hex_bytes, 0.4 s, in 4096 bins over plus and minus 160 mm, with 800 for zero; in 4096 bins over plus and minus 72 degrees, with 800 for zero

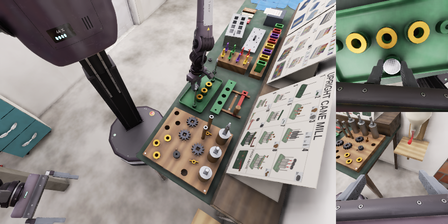R -371 553 26, 82 57 -4, -5 0 -100, 110. L 98 753 613, 1 100 -1, -77 0 -64, 34. Base. Camera 766, -8 86 51, 100 9 0

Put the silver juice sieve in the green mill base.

8008008008008008000008028027F78008008008D2800800800
